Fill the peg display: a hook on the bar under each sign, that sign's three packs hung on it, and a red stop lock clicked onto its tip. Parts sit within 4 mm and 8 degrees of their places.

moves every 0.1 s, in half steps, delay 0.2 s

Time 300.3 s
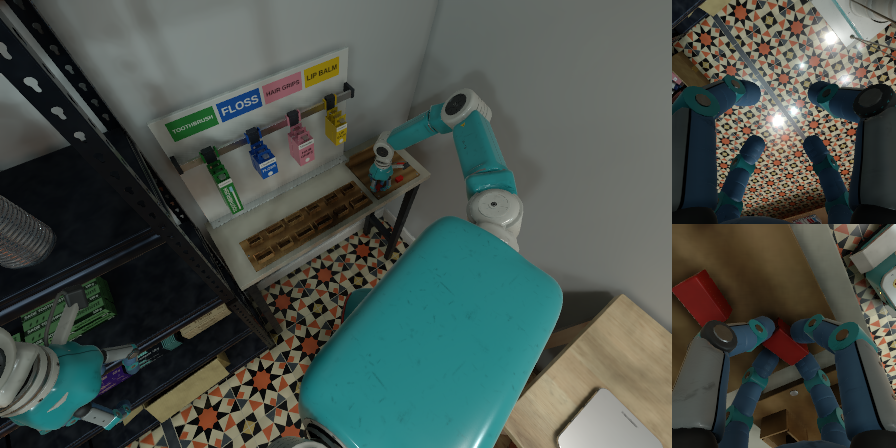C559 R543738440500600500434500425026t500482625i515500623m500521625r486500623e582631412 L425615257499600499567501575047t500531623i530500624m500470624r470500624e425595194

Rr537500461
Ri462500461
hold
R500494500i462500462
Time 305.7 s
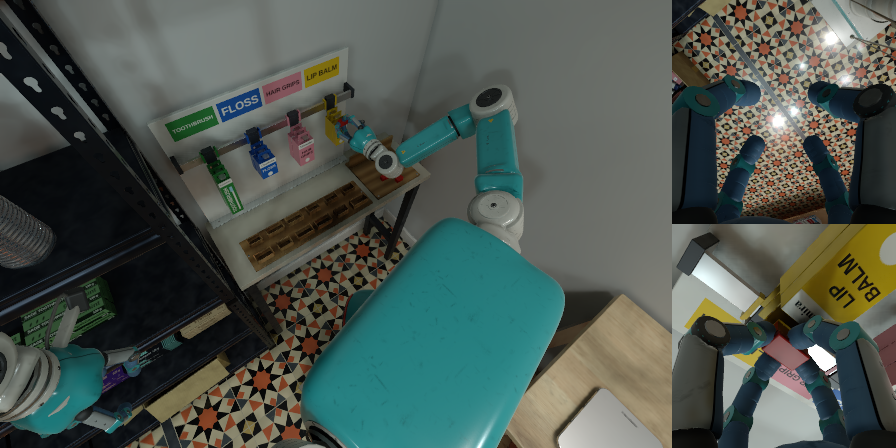C559 R507668447440497580420498440023t500483621i513500619m500519621r489500619e597626410 L425615257499600499567501575047t500531623i530500624m500470624r470500624e425595194

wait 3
R504498495
R505498494
hold
hold
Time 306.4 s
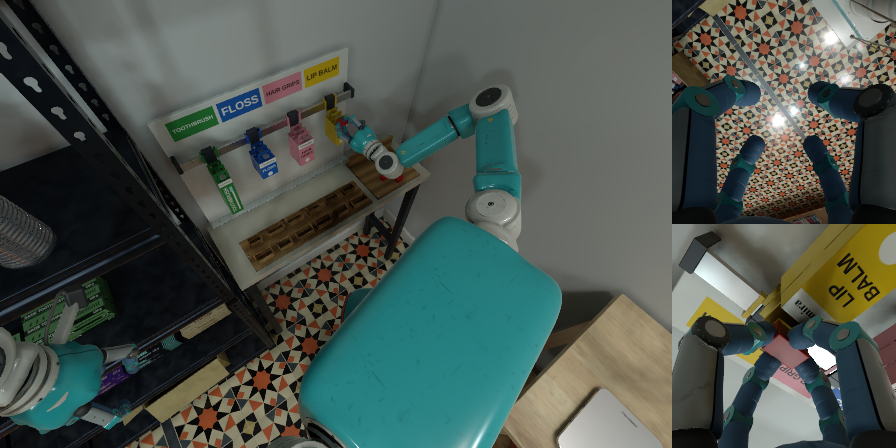C559 R508668447441497580420498441023t500483621i513500619m500519622r488500619e597626410 L425615258499600499567501575047t500531623i530500624m500470624r470500624e425595194

R503496497
hold
hold
hold
R501496498
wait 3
Rt500532475i463500463m500456457r536500462
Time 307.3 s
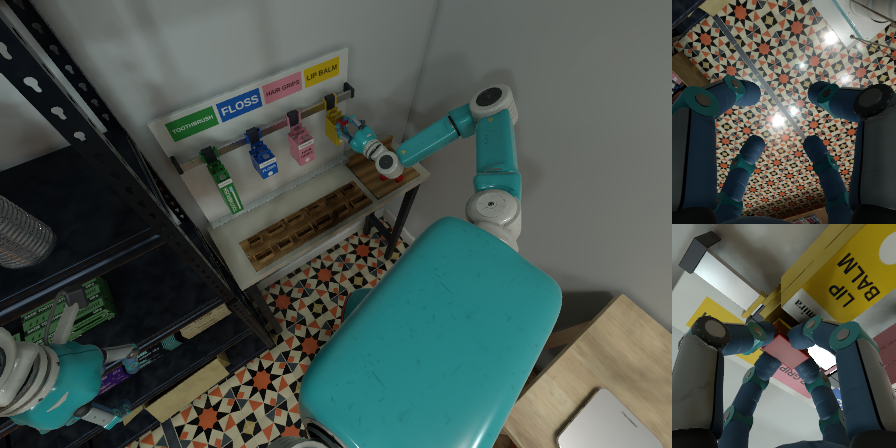C559 R508668447441497580420498440023t500483621i513500619m500519622r489500619e597626410 L425615257499600499567501575047t500531623i530500624m500470624r470500624e425595194

R503498497t500517490i478500485m500473484r522500485
R504498495t500499500i499500500m500499500r501500500
R504500495t500499500i501500500m500501500r499500500
Rt500498500i502500500m500502500r498500500
Rt500497499i502500499m500502499r498500499
Rt500494501i508500501m500505500r491500501
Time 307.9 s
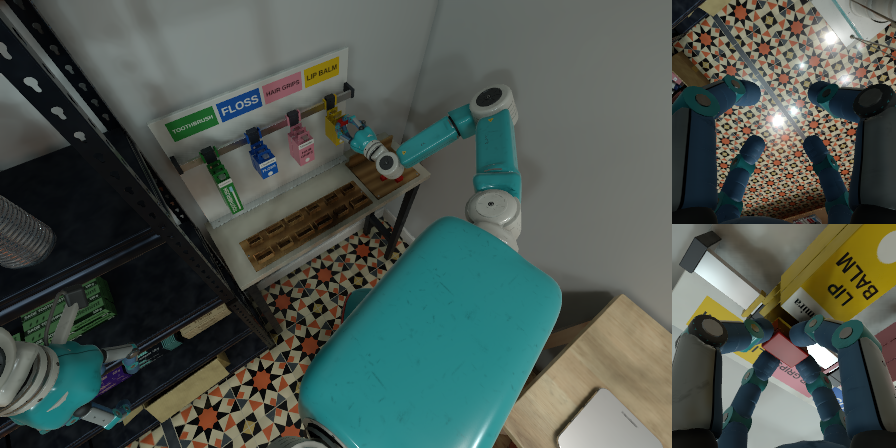C559 R508668447440497580420498440028t500481621i515500620m500522623r486500621e597626410 L425615258499600499567501575047t500531623i530500624m500470624r470500624e425595194

Rt500493501i510500502m500505500r488500502
Rt500495502i509500503
Ri506500502
Ri504500501r497500501
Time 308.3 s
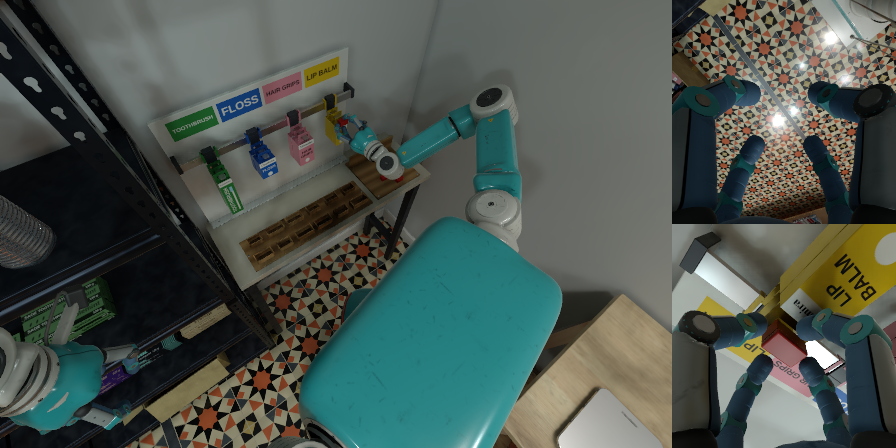C559 R508668447440497580420498440039t500474622i522500621m500526623r477500622e598627410 L425615257499600499567501575047t500531623i530500624m500470624r470500624e425595194

hold
hold
R513496484
R525498469498500499500
R535510469489500494500
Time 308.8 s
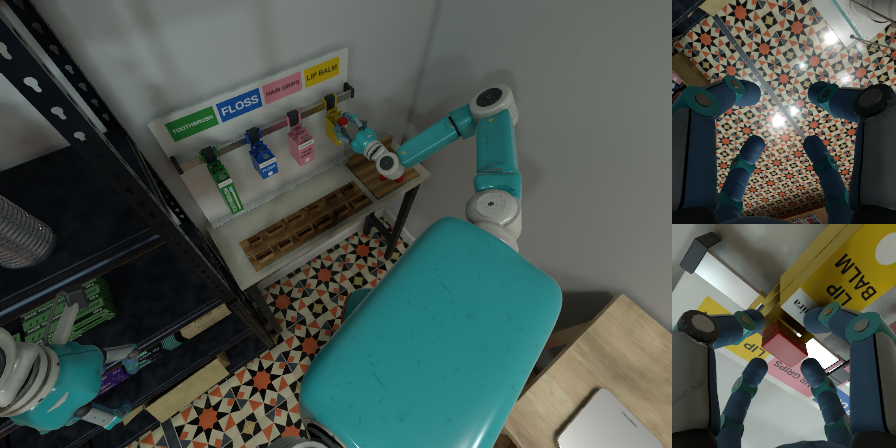C559 R508668447440497580420498440041t500473623i527500623m500527623r473500623e598627410 L425615257499600499567501575047t500531623i530500624m500470624r470500624e425595194

R539522477482500488500
R543534488475500483500t500499500
R545540493471500482500
R545542495470502480500
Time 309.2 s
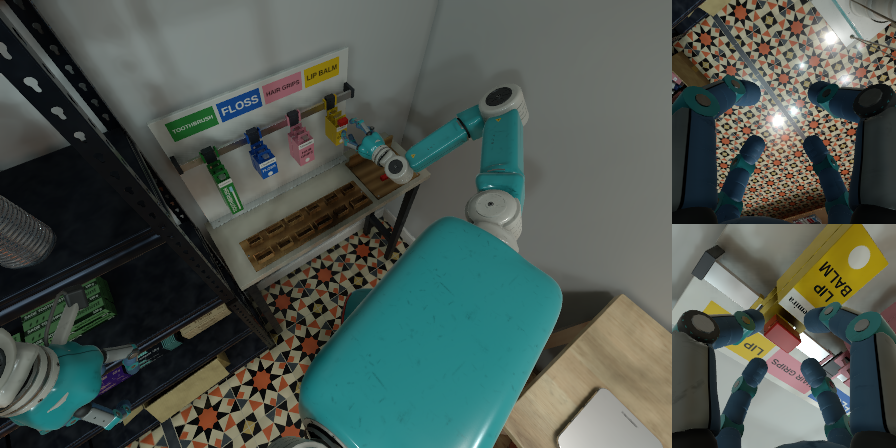C559 R516672441441509580420498441041t500473623i527500623m500527623r473500623e605623407 L425615257499600499567501575047t500531623i530500624m500470624r470500624e425595194

R542544498468502479500
R541544500468502479500
R540546502468500479500
R537548505468500479500
